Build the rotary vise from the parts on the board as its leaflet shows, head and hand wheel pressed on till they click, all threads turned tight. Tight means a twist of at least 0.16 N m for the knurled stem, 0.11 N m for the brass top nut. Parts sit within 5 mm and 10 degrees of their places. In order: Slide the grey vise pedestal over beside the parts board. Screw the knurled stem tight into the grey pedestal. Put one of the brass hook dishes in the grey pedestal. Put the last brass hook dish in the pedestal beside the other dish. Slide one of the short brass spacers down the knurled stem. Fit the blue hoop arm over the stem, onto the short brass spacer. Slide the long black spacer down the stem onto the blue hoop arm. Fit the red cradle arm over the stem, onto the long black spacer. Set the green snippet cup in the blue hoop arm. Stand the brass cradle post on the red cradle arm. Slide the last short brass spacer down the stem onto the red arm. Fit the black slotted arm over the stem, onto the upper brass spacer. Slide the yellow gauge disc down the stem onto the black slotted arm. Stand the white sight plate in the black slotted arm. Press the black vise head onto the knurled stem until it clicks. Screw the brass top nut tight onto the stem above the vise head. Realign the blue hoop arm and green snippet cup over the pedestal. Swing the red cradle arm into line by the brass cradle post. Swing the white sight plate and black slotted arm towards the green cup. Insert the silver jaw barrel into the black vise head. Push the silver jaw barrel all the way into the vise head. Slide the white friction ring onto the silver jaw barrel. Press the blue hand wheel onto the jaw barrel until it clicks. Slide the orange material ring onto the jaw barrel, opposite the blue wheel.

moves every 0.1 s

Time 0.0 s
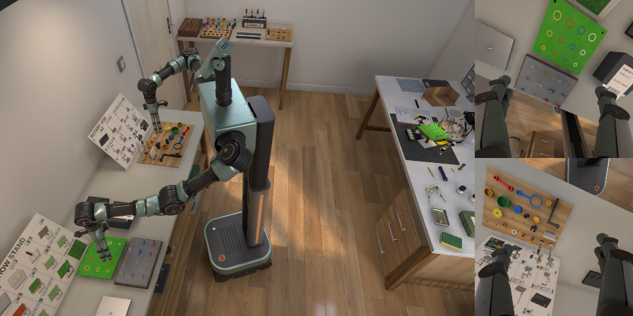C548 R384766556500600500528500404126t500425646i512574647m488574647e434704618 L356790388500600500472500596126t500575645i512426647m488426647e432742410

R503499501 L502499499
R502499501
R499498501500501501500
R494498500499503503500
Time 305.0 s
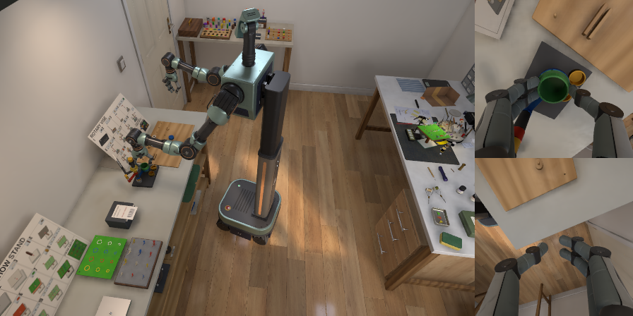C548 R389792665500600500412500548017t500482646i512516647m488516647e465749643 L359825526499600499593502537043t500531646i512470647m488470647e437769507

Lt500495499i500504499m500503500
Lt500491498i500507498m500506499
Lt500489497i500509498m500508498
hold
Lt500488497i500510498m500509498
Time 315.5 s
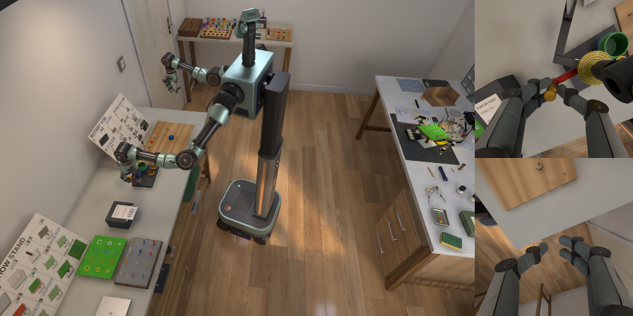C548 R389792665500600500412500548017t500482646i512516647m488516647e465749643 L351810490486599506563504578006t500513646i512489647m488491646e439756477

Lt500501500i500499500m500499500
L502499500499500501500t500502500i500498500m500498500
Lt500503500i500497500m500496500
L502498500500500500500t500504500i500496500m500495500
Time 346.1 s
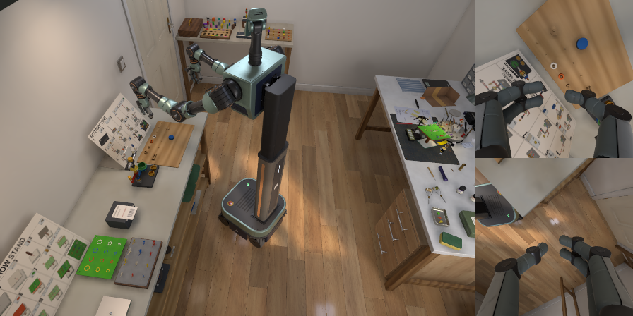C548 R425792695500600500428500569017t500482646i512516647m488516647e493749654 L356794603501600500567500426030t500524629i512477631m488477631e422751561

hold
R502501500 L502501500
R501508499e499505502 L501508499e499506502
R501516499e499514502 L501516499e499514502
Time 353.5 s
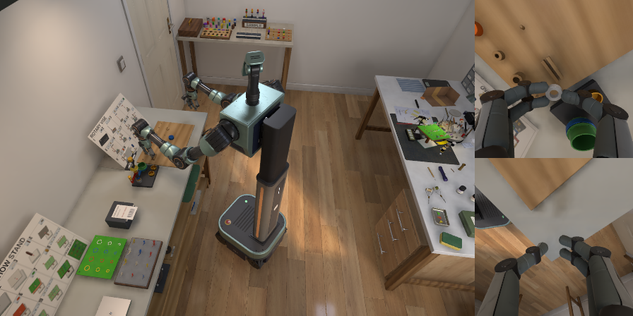C548 R421817650500600501428499569017t500482646i512516647m488516647e488775612 L360830549500600500567500426016t500519629i512484630m488486631e425790509

B487522501
B494510500
hold
hold
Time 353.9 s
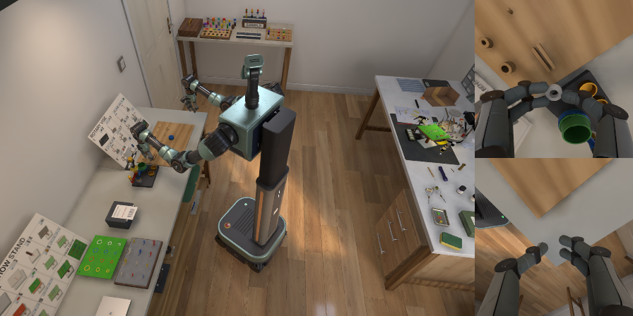C548 R420818646500600500427500569017t500482646i512516647m488516647e487775605 L360830546500600500568500426016t500519629i512484630m488486631e425790503

hold
hold
hold
hold
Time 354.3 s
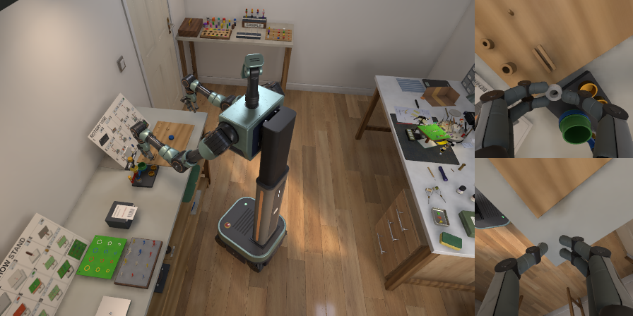C548 R420818646500600501427500569017t500482646i512516647m488516647e487775605 L360829545500600500568500426016t500519629i512484630m488486631e425790503

hold
hold
hold
L502488498503500500500
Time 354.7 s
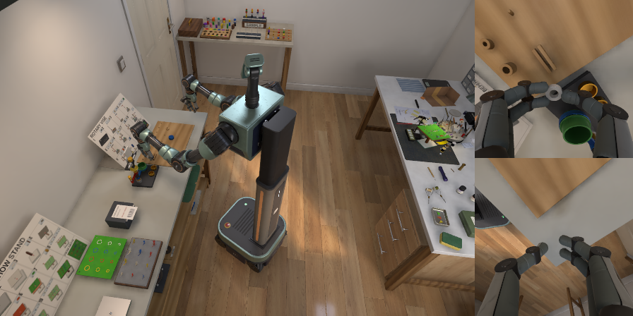C548 R420818646500600500427500569017t500482646i512516647m488516647e487775605 L360829546500600500567500426016t500519629i512484630m488486631e425790502

L502477496508499499500m500503498
L502467493514498497500
L502459490520498496500
L501457485524498496500
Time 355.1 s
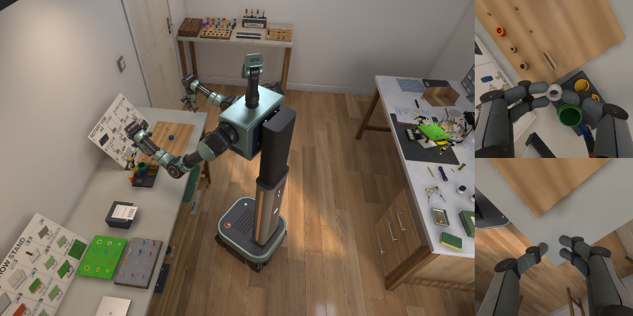C548 R420818646500600500427500569017t500482646i512516647m488516647e487775605 L360814543503597524570515430016t500519629i512484630m488487630e420790492

L500457482527499495500
L499460480528499495500
L499463478528499495500
L498466476529499495500
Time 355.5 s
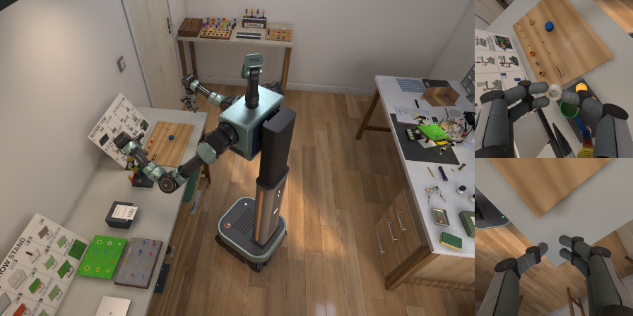C548 R420818646500600500427500569017t500482646i512516647m488516647e487775605 L360797535509579560572536441016t500519629i512484630m488487630e416783463

L497468472529499495500
L497471470528499495500
L495475466528499495500
L494479463528498496500
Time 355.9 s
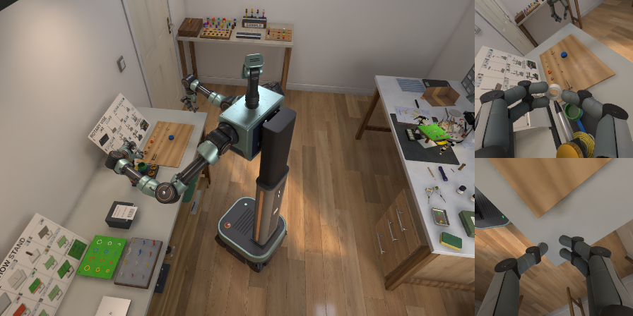C548 R420818646500600500428500569017t500482646i512516647m488516647e487775605 L358786522513549586576551460016t500519629i512484630m488487630e419769437

L493483459527498496500
L492489452527498495500
L491497447524497494500
L491508444517496492500
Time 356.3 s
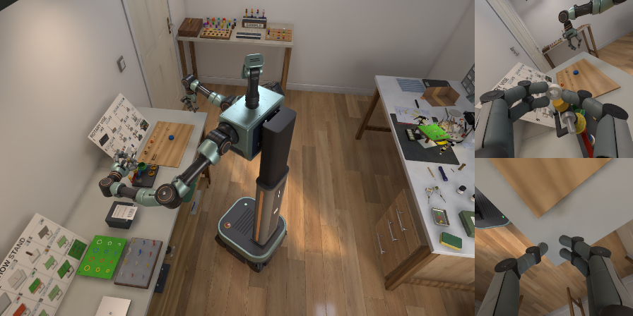C548 R420818646500600500428500569017t500482646i512516647m488516647e487775605 L353782502512514598582554483016t500519629i512484630m488487630e423761427

L494519449509497490500
L496528461505498489500
L499532478503499489500
L502523499502500493500
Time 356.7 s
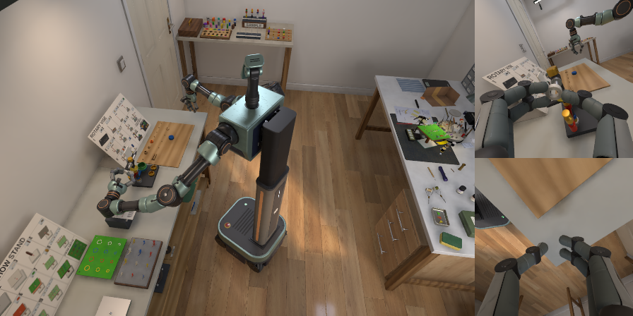C548 R420818646500600501427500569017t500482646i512516647m488516647e487775605 L350793487510505599590542489016t500519629i512484630m488487630e422769433

L504513509501500497500
L504504507500500499500
L503500502
hold
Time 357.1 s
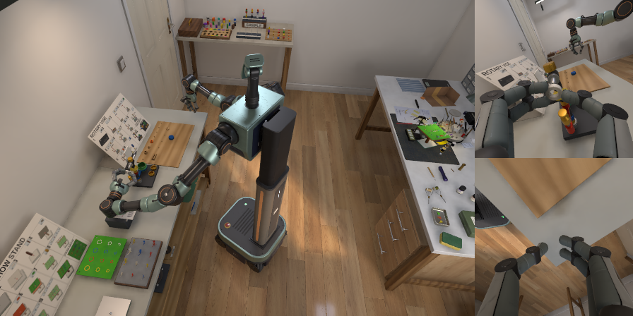C548 R420818646500600500428500569017t500482646i512516647m488516647e487775605 L351795490510504599591541489016t500519629i512484630m488487630e422772436

hold
L501500502501501500500
L500500505
L501500508501500500500
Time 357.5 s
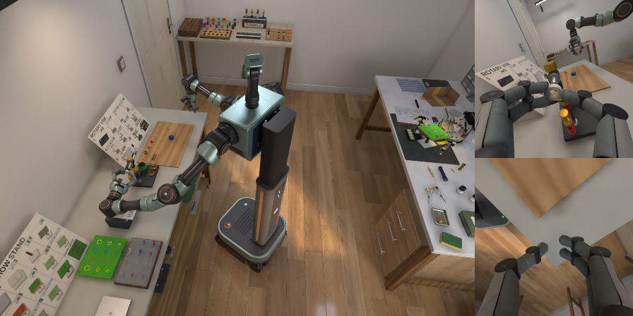C548 R420818646500600500427500569017t500482646i512516647m488516647e487775605 L350796491511503599591541489016t500519629i512484630m488487630e421772438

L503499509
L504498509
L503498509
L503499509
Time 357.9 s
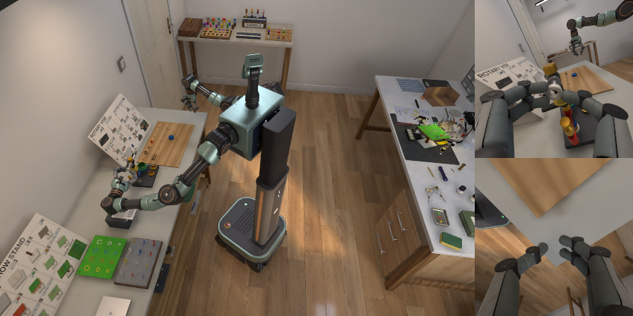C548 R420818646500600500427500569017t500482646i512516647m488516647e487775605 L351796495511502599591541489016t500519629i512484630m488487630e422773438

L503499510
L503499510
L503499509
L503498509
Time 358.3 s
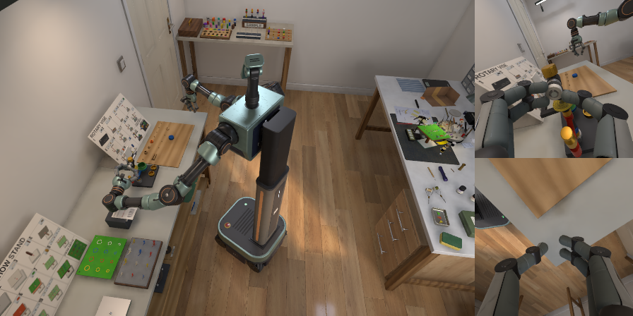C548 R420818646500600500427500569017t500482646i512516647m488516647e487775605 L351796499511503599591541489016t500519629i512484630m488487630e423775438

L503498508
hold
L502499502
hold
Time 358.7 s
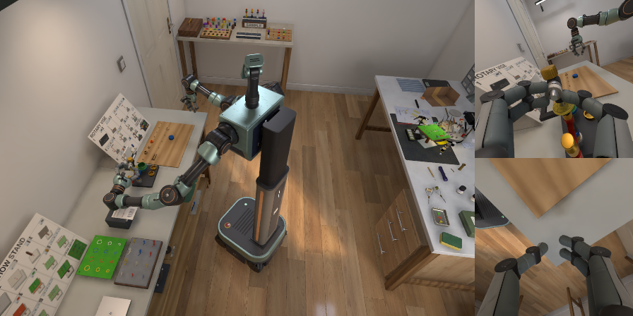C548 R420818646500600500427500569017t500482646i512516647m488516647e487775605 L351796501511503599591541489016t500519629i512484630m488487630e423775438

hold
hold
hold
L502498500
hold
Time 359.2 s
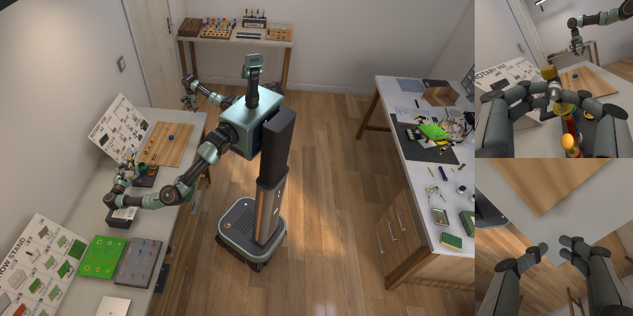C548 R420818646500600500427500569017t500482646i512516647m488516647e487775605 L351796501511503599591541489016t500519629i512484630m488487630e423775438

hold
Lt500498500m500502499
Lt500499500i500501500m500501500
Lt500501500i500499500m500499500
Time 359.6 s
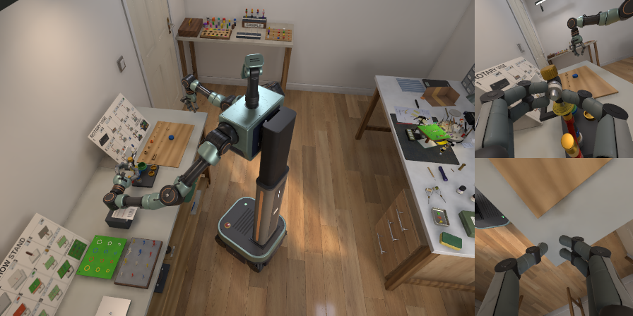C548 R420818646500600500427500569017t500482646i512516647m488516647e487775605 L351796501511503599591541489017t500519630i512484631m488487630e423775438

Lt500502500i500498500m500498500
Lt500504500i500496500m500496500
Lt500505500i500495500m500495500
Lt500503500m500493500
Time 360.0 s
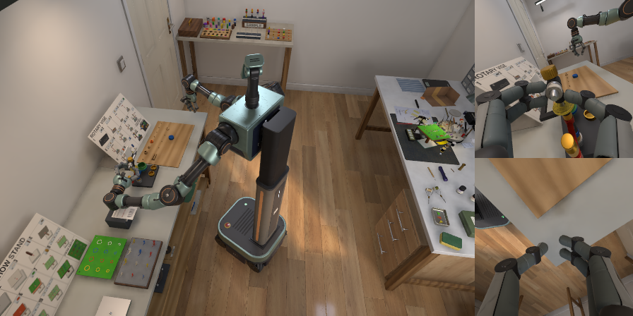C548 R420818646500600500427500569017t500482646i512516647m488516647e487775605 L351796501511503599591541489025t500523630i512480631m488483630e423775438

Lt500501500i500497500
hold
hold
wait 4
L502498499
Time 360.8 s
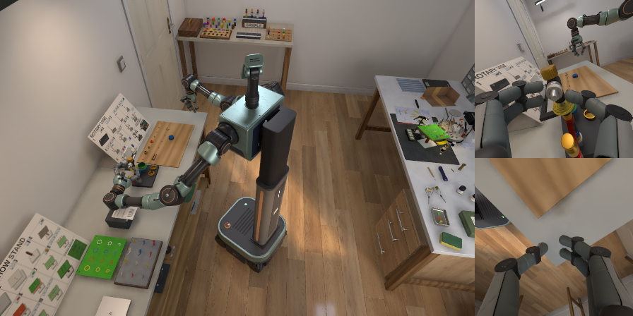C548 R420818646500600500427500569017t500482646i512516647m488516647e487775605 L351796501511503599591541489029t500524630i512478631m488478630e423775438

L501498491
L500497481
L500493474
L499488471
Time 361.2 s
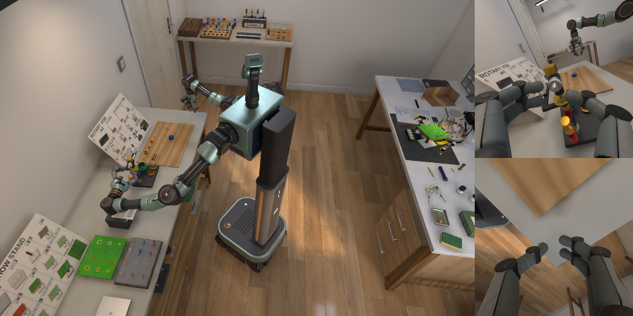C548 R420818646500600500427500569017t500482646i512516647m488516647e487775605 L350794492510503599591541489029t500524630i512478631m488478630e422773437

L500482483
L502479497
L503485503
L503493502
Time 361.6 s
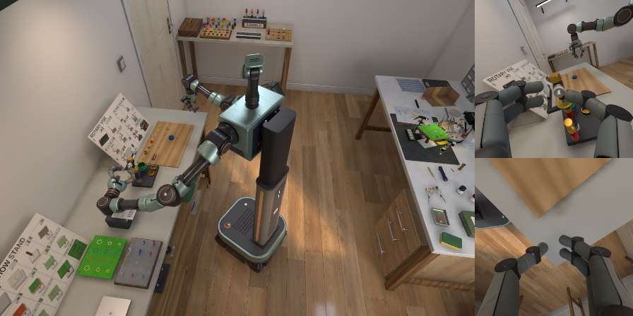C548 R420818646500600500427500569017t500482646i512516647m488516647e487775605 L350788490511503599591541489029t500524630i512478631m488478630e422768433

hold
hold
Lm500499501
Lt500505506i500494506m500494506
Lt500521515i500478515m500478515
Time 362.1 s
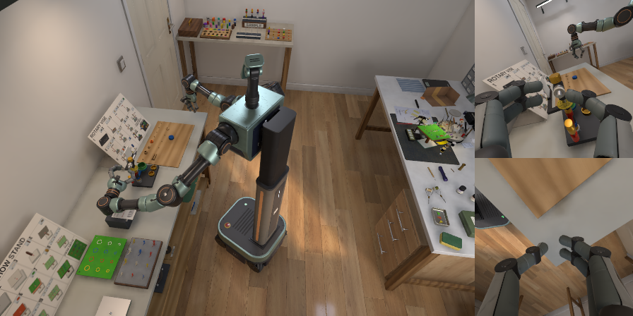C548 R420818646500600500427500569017t500482646i512516647m488516647e487775605 L350788490511503599591541489035t500527633i512475634m488475634e422768433

Lt500535517i500460516m500460516
Lt500540510i500456509m500456509
hold
Lt500518498m500485498
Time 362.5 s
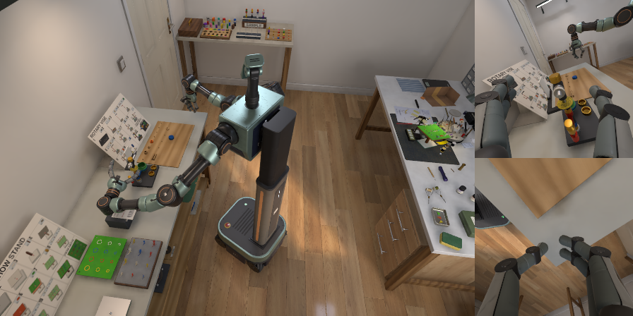C548 R420818646500600500427500569017t500482646i512516647m488516647e487775605 L350788490511503599591541489123t500569647i512428647m488429647e422768433

Li500496499m500495499
hold
L502498502500501501500t500496500i500504500m500504500
L505494510497502504500t500488500i500512500m500512500
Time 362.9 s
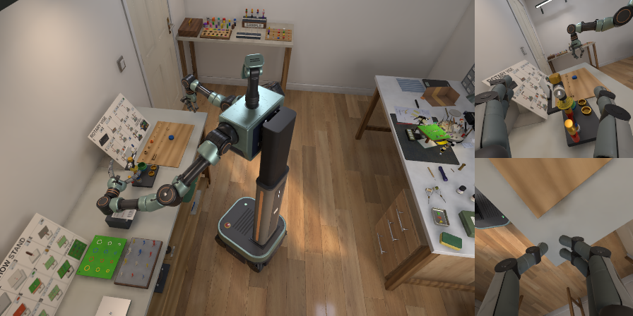C548 R420818646500600500427500569017t500482646i512516647m488516647e487775605 L350788490511503599590542488125t500572646i512429647m488429647e422769433

L508490521494504508500m500512500
L513486534492507515500t500491499i500510499m500511499
R502499500 L516484546490509522500t500493499i500510499m500511499
L518486553488511527500t500494500i500511500m500512500
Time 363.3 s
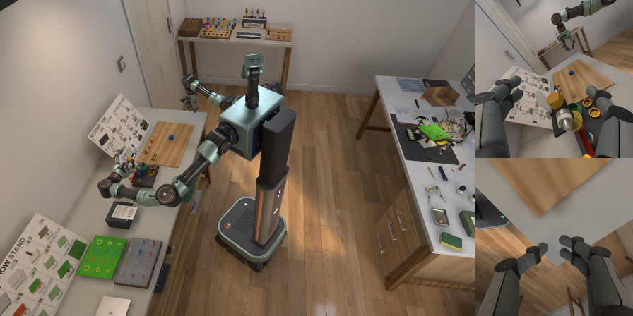C548 R420818646500600501427500569017t500482646i512516647m488516647e487775605 L356783507520520596575561472098t500559646i512444646m488445646e422765431

L520489559488513530500t500494500i500512500m500513500
L521496561489514530500t500494500i500512500m500513500
L521501561489515529500t500493500i500512500m500512500
L520507560488515527500t500492500i500512500m500512500
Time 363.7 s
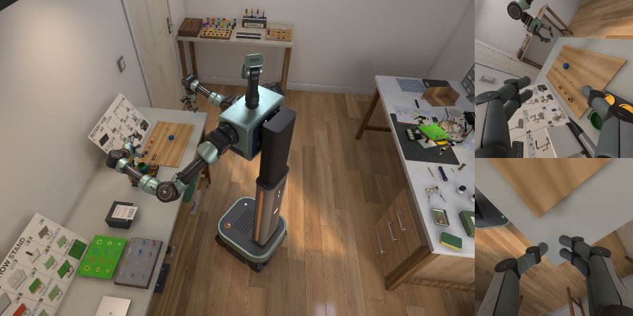C548 R420818646500600501427500569017t500482646i512516647m488516647e487775605 L365783533525546585534579448076t500552646i512458647m488460646e418773442

L519512560487514524500t500491500i500512500m500512500
L519518559485514521500t500491500i500510500m500505500
L518523557483515519500t500491500i500505500m500505500
L518527556481515517500t500490500i500503500
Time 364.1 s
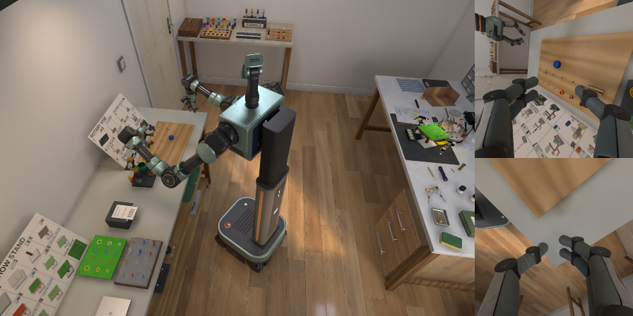C548 R420818646500600500427500569017t500482646i512516647m488516647e487775605 L372793558525570567496569428056t500541646i512468647m488468646e417786475

L517528552480514515500i500501500m500500501
L517532551479515514500t500493499i500507499m500506499
L516534548478515513500t500498500i500501500m500501500
L517538547478515513500t500495499i500504499m500504499
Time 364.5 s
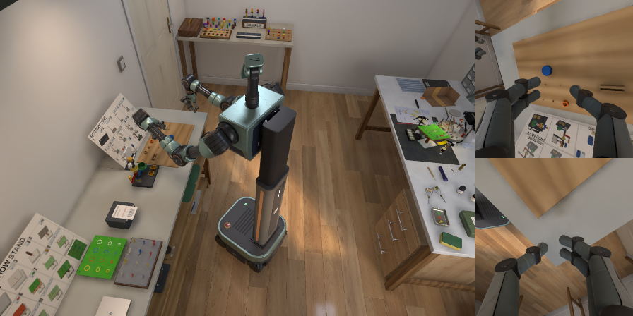C548 R420818646500600500427500569017t500482646i512516647m488516647e487775605 L379808579521591536466541415045t500534645i512472646m488471646e425787510

L517540546478515513500t500497500i500498500m500498500
L515540541481515514500t500498500
L513536535484514514500
L510530526488511511500
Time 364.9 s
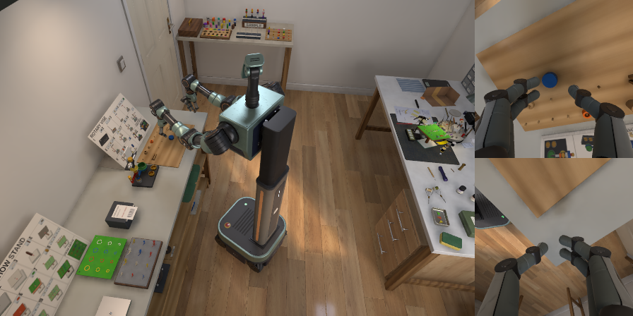C548 R420818646500600500428500569017t500482646i512516647m488516647e487775605 L385825596508599507443510419044t500531645i512470646m488470646e435778533

L507523519492508509500
L503513509497504506500
L502505502
L501500498500500501500
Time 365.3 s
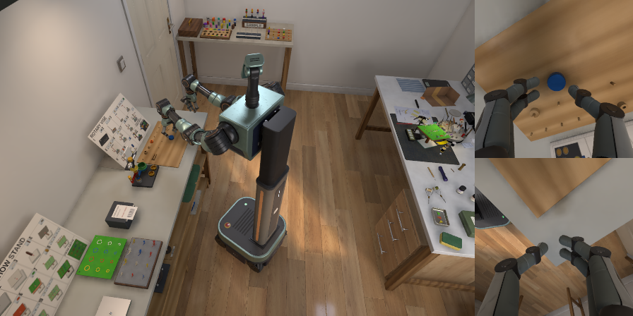C548 R420818646500600500427500569017t500482646i512516647m488516647e487775605 L386830600501600502438502422044t500531645i512470646m488470646e437774538

hold
L501500499
L498506499
L495513498500499499500
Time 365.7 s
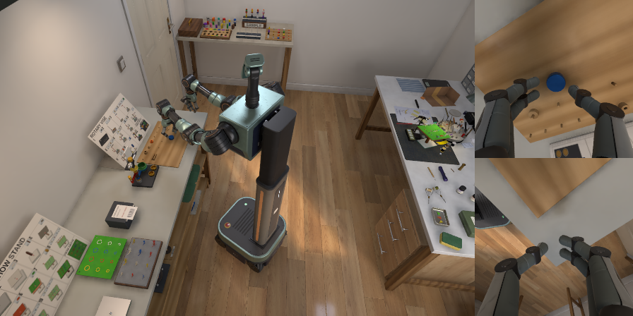C548 R421818646500600500427500569017t500482646i512516647m488516647e487775605 L386832600501600502438502422044t500531645i512470646m488470646e437774538

L496517498
L499516498
L501509498
L502502498
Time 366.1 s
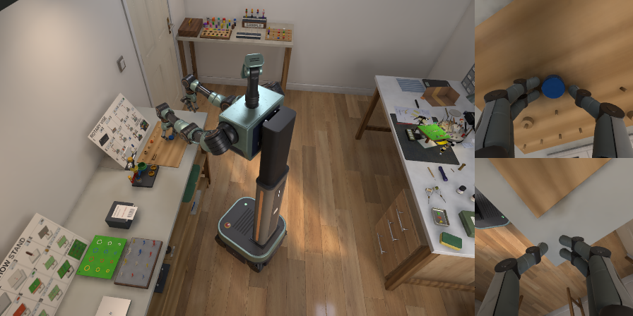C548 R420818646500600500428500569017t500482646i512516647m488516647e487775605 L384838600502600501439502421044t500531645i512470646m488470646e435772538

hold
L502499499
hold
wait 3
L501498498
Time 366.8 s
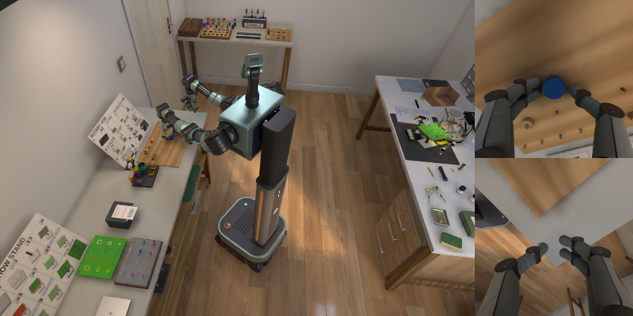C548 R420818646500600500427500569017t500482646i512516647m488516647e487775605 L385838600502600502439502421044t500531645i512470646m488470646e435772538

L501499497
hold
L501499498
hold
hold
